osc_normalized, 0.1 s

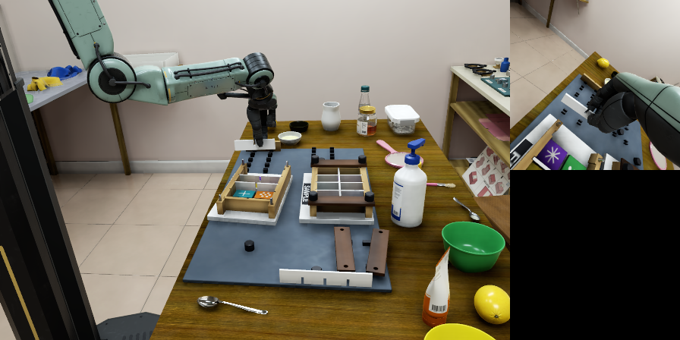R 511 187 124, 1 0 -100, 28 96 0, 0, tips 19 46 148, 31 65 150, 8 64 150, -13 49 71. Base. Camera 306 -961 577, 14 89 -43, 98 -19 -7

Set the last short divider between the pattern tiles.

[-0.034, -0.141, 0.000, 0.002, -0.010, -0.032, 1.00, 0.000, 0.000, 0.000, 0.000, 0.000, 0.000, -0.001, -0.006, -0.005, 0.000, 0.001, -0.006, 0.000, 0.000, 0.000]
